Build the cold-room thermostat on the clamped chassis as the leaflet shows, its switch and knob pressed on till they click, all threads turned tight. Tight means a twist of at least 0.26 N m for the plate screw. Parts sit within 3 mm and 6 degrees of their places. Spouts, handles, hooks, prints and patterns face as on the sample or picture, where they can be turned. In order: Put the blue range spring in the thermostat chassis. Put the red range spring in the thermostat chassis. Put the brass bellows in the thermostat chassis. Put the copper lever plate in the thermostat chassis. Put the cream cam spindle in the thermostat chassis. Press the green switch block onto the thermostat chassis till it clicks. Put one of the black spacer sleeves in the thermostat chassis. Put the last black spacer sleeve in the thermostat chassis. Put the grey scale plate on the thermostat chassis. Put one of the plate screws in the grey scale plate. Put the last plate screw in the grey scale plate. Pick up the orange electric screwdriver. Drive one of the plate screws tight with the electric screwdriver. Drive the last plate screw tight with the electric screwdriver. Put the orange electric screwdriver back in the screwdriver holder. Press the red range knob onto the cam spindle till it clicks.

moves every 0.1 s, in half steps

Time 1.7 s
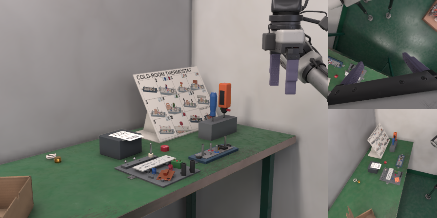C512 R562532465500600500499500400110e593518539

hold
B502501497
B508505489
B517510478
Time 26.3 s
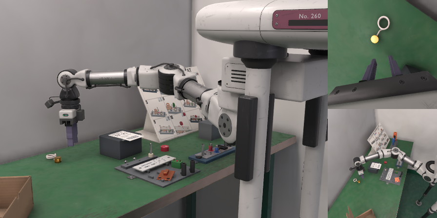C512 R413600584500600499508501600034e504540570

R417534490
R441542494
R472538500
R490528500
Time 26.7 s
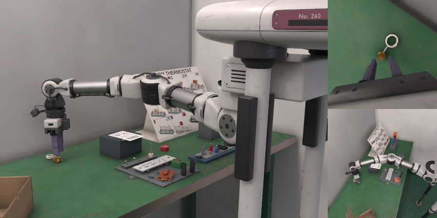C512 R402607583500600500508500600034e490547561

R498514501
hold
hold
hold
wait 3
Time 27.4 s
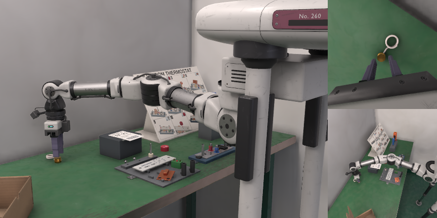C512 R402609583500600500508500600034e490548561

R497510497
R498522494
R499528496
R500524500
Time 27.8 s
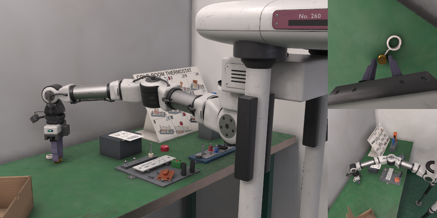C512 R402613582500600500508500600034e490550561

R500514500
hold
R500500500
R500500500500500500486
R500500500
hold
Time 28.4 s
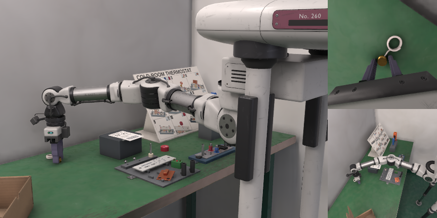C512 R402614582500600500508500600034e490551561

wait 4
R500500500500500500496
hold
hold
R500486500
R500472500
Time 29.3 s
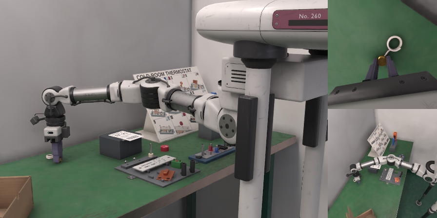C512 R402613582500600500508500600023e490550561

R504448499
R511432494
R524422485
R538424477
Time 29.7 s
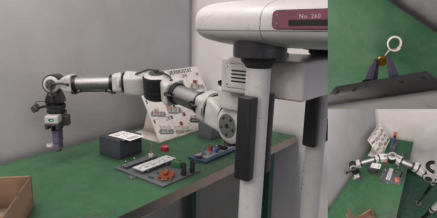C512 R404601581500600500508500600023e493543563

R545434473
R545444473
R535462479
R523476487
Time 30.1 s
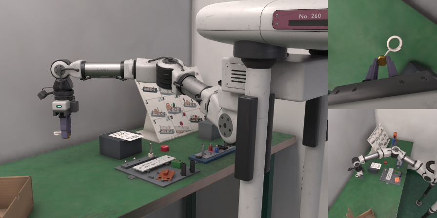C512 R413589576500600500508500600023e503535567

R509490492
hold
hold
hold
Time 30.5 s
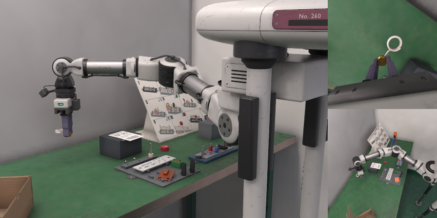C512 R414588575500600500508500600023e504534568

B499498500
B498494499
B497487499
B496480498
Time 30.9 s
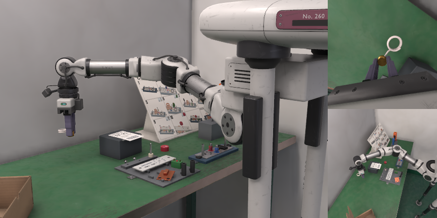C512 R417588577500600500508500600023e506534569

B495473497
B494467496
B493463496
B492460496
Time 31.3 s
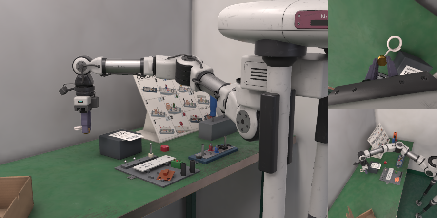C512 R430588587500600500509500600023e518534577

B492458496
B492457496
B492458496
B492460496
